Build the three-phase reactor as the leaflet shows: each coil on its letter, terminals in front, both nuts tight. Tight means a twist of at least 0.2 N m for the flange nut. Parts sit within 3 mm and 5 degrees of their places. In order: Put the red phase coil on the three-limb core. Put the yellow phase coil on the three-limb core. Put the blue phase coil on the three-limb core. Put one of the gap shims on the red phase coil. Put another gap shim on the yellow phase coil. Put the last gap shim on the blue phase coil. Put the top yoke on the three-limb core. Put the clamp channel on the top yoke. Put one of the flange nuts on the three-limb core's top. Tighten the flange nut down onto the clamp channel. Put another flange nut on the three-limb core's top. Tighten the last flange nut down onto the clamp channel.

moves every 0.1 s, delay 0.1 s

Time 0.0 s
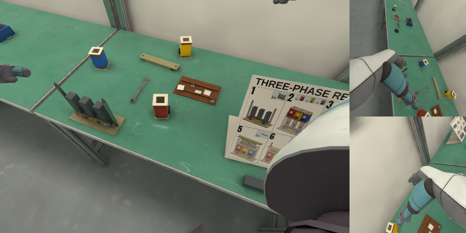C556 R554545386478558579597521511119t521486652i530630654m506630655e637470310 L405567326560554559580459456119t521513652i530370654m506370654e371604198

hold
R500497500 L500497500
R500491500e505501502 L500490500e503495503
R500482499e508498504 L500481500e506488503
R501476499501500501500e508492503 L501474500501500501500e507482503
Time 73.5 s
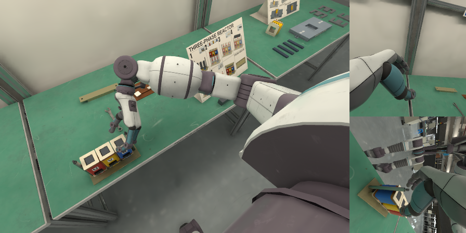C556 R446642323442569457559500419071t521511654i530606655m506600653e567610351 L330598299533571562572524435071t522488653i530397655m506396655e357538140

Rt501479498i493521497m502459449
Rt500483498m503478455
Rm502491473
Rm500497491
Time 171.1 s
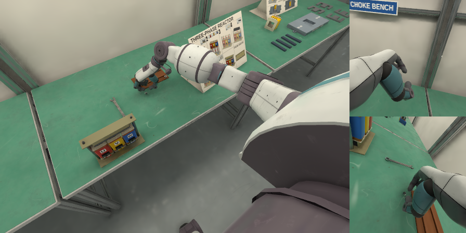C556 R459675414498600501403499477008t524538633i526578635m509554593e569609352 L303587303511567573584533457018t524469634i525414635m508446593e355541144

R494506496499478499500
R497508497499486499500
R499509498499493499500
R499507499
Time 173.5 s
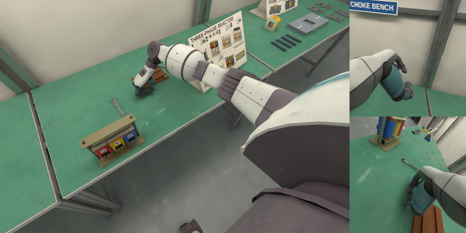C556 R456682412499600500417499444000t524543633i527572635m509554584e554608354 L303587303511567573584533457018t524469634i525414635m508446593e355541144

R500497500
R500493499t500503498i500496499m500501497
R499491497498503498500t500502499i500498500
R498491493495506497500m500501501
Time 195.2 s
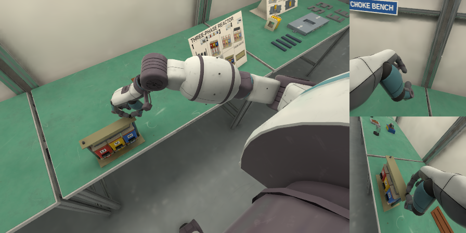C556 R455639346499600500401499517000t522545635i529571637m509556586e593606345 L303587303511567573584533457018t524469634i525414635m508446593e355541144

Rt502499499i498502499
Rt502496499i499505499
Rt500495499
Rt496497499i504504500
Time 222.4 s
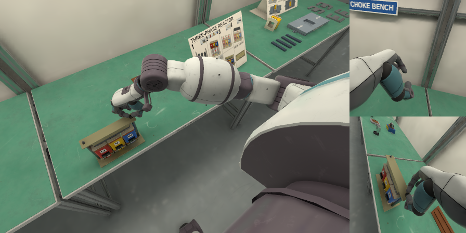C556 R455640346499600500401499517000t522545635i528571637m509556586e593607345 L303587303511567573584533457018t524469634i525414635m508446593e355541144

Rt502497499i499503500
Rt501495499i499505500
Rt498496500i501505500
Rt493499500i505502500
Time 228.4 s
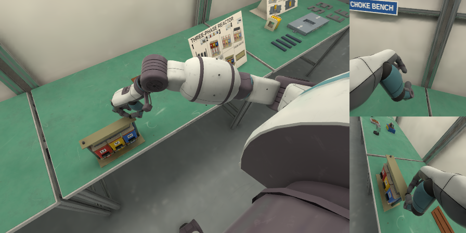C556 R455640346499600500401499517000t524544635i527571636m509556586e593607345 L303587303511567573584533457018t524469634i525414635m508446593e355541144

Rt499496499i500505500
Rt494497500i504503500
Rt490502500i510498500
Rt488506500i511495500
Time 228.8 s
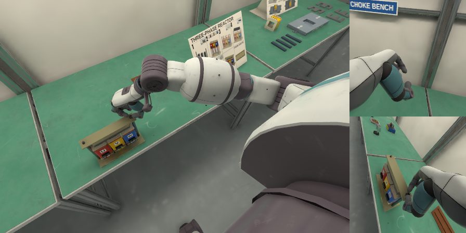C556 R455640346499600500401499517005t523540634i527576636m509556586e593607345 L303587303511567573584533457018t524469634i525414635m508446593e355541144

Rt492507500i508494500
Rt498507500i502494499
Rt504508499i497492498
Rt507508498i495492497
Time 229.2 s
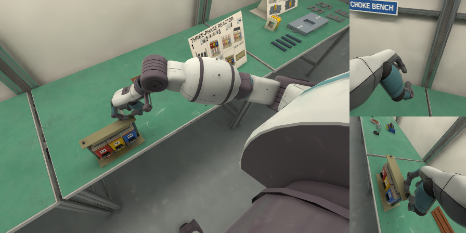C556 R455640346499600500401499517000t512547634i539570636m509556586e593607345 L303587303511567573584533457018t524469634i525414635m508446593e355541144

Rt507505499
Rt507504498i496496498
Rt508504498
Rt508504497i495496497
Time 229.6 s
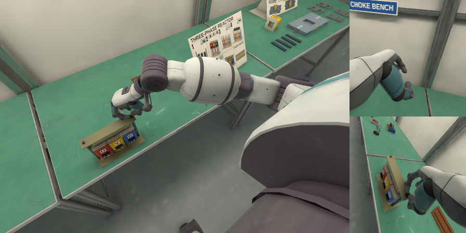C556 R455640346499600500401499517000t514548635i536567636m509556586e593607345 L303587303511567573584533457018t524469634i525414635m508446593e355541144

Rt509505497i496496497
Rt509505496i495496496
Rt508506496i496495496
Rt507506496
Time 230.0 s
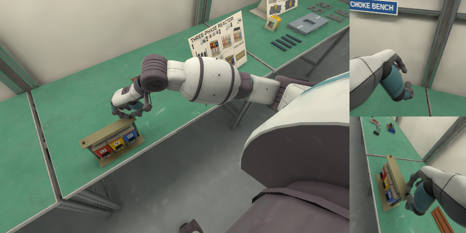C556 R455640346499600500401499517000t520545635i531570637m509556586e593607345 L303587303511567573584533457018t524469634i525414635m508446593e355541144

R500501500t506507496i499494497
Rt503499499i499501500
Rt502496499i499505500
hold
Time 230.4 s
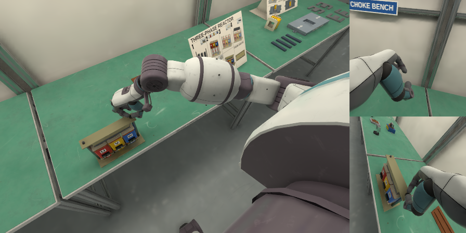C556 R455640346499600500401499517000t524544635i527571636m509556586e593607345 L303587303511567573584533457018t524469634i525414635m508446593e355541144

Rt496497500i503504500
Rt491500500i508500500
Rt487504500i511496500
Rt489506500i509494500
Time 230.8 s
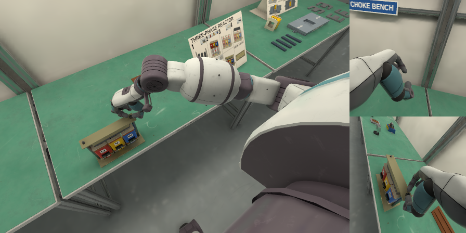C556 R455640346499600500401499517004t522541634i530576636m509556586e593607345 L303587303511567573584533457018t524469634i525414635m508446593e355541144

Rt495507500i504493499
Rt502508499i498493498
Rt507508498i495492497
Rt507506499i495494498
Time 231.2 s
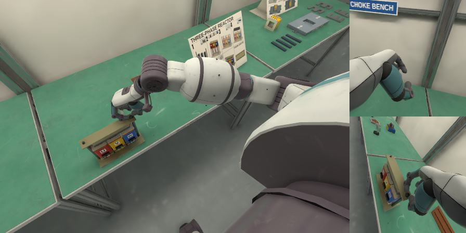C556 R455640346499600500401499517000t512548634i538568636m509556586e593607345 L303587303511567573584533457018t524469634i525414635m508446593e355541144

Rt507504498
Rt508504498i497496498
Rt508504497i496496497
Rt509505497
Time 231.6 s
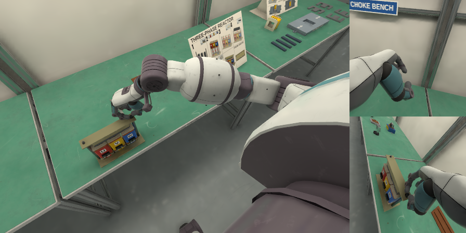C556 R455640346499600500401499517000t515547635i535568637m509556586e593607345 L303587303511567573584533457018t524469634i525414635m508446593e355541144

Rt509505496i496496496
Rt508506496i496495496
Rt507506496
Rt506507497i498494497
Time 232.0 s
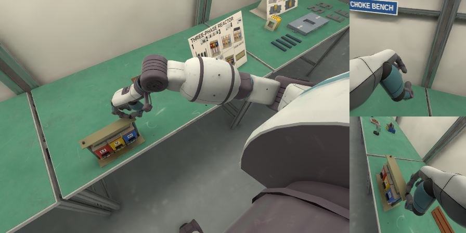C556 R455640346499600500401499517000t521545635i530571637m509556586e593607345 L303587303511567573584533457018t524469634i525414635m508446593e355541144

Rt503500499i499501499
Rt502497499i499503500
Rt501495499i499505500
Rt499496500i501504500
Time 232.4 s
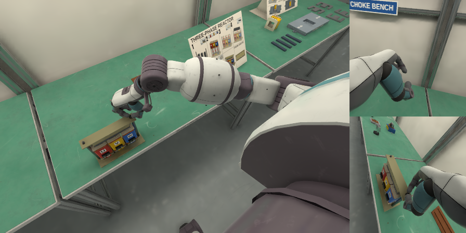C556 R455640346499600500401499517000t525544634i527572636m509556586e593607345 L303587303511567573584533457018t524469634i525414635m508446593e355541144

Rt493499500i505502500
Rt489503500i510497500
Rt488506500i511494500
Rt493507500i507494500
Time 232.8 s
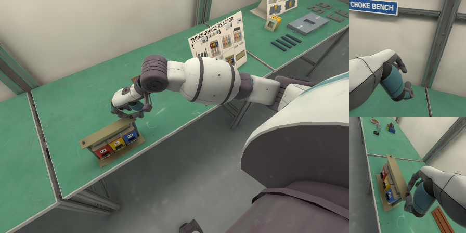C556 R455640346499600500401499517004t519541634i532575636m509556586e593607345 L303587303511567573584533457018t524469634i525414635m508446593e355541144

Rt499507499i500493499
Rt505508499i496492498
Rt507508498i495492497
Rt507505499i496496498
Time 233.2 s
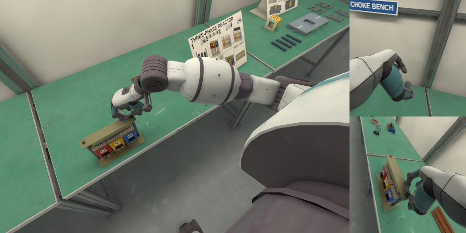C556 R455640346499600500401499517000t513549634i537566636m509556586e593607345 L303587303511567573584533457018t524469634i525414635m508446593e355541144

Rt507504498
Rt508504498i496496497
Rt508504497i496496497
Rt508505497
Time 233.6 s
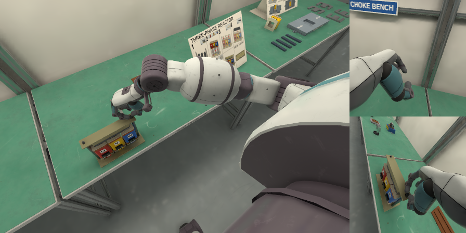C556 R455640346499600500401499517000t515547635i535568637m509556586e593607345 L303587303511567573584533457018t524469634i525414635m508446593e355541144

Rt508505496i496495496
Rt507506496i497495496
Rt507506496i497495496
hold
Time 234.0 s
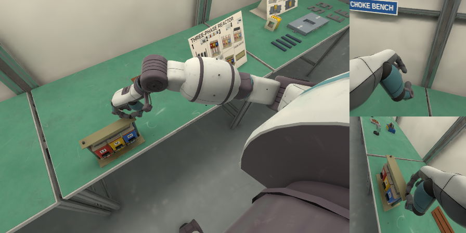C556 R455640346499600500401499517000t521545635i530571637m509556586e593607345 L303587303511567573584533457018t524469634i525414635m508446593e355541144

Rt501498499i499502499
R500501500t500496499i501505499
Rt499496500
Rt495497500i504503500
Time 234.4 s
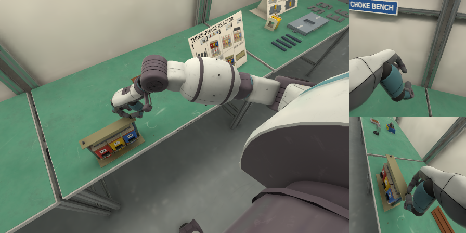C556 R455641346499600500401499517000t523543634i528572636m509556586e593607345 L303587303511567573584533457018t524469634i525414635m508446593e355541144

Rt492501500i507498500
Rt490505500i509495501
Rt493506500i507494500
Rt498507500i502494500
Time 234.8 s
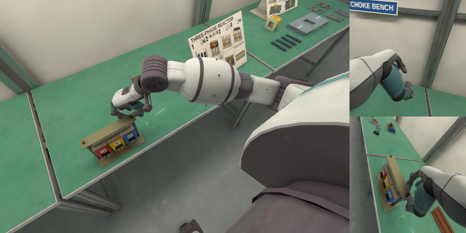C556 R455641346499600500401499517002t515542634i535573636m509556586e593607345 L303587303511567573584533457018t524469634i525414635m508446593e355541144

Rt503507499i497493498
Rt506508498i494492497
Rt507505499
Ri497496498
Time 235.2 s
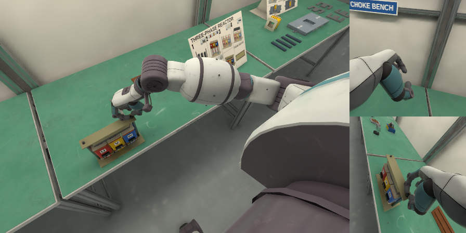C556 R455640346499600500401499517000t513549634i536567636m509556586e593607345 L303587303511567573584533457018t524469634i525414635m508446593e355541144

hold
hold
hold
Rt506505497
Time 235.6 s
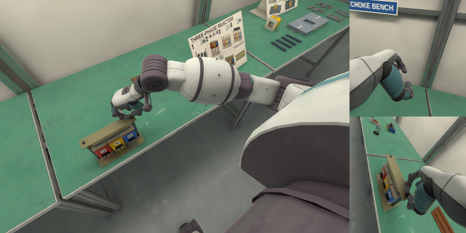C556 R455640346499600500401499517000t515548635i535568637m509556586e593607345 L303587303511567573584533457018t524469634i525414635m508446593e355541144

Ri497495497
hold
hold
Rt504507497
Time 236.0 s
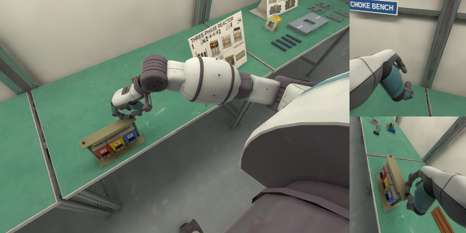C556 R455640346499600500401499517000t516547635i534569637m509556586e593607345 L303587303511567573584533457018t524469634i525414635m508446593e355541144

Rt500504498i500498498
Rt497499499i503502499
Rt496498499i504503499
Rt499496499i501504500
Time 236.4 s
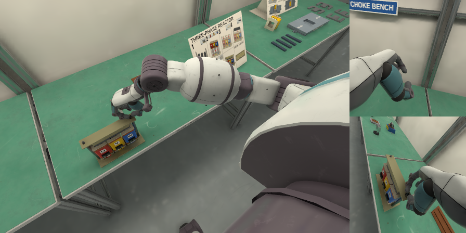C556 R455640346499600500401499517000t516547635i534569636m509556586e593607345 L303587303511567573584533457018t524469634i525414635m508446593e355541144

Rt504495499i496505500
Rt508495500i492504500
Rt509496500i492503500
Rt499501500i501500500m500500501
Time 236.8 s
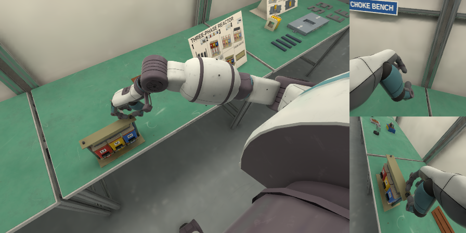C556 R455641346499600500401499517003t518542634i532574636m509556586e593607345 L303587303511567573584533457018t524469634i525414635m508446593e355541144

Rt501500500i499501500m500499505
Rt502499499i497502499m500499506
Rt505500499i496500499
R500501500
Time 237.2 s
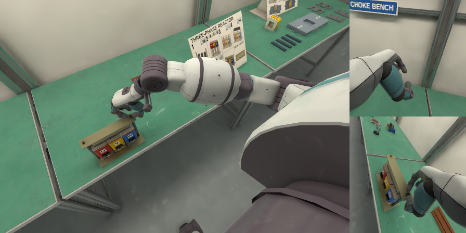C556 R455641346499600500401499517004t521541634i529576636m509555591e593607345 L303587303511567573584533457018t524469634i525414635m508446593e355541144

Rt501501500i499499500
R500501499
hold
hold
hold
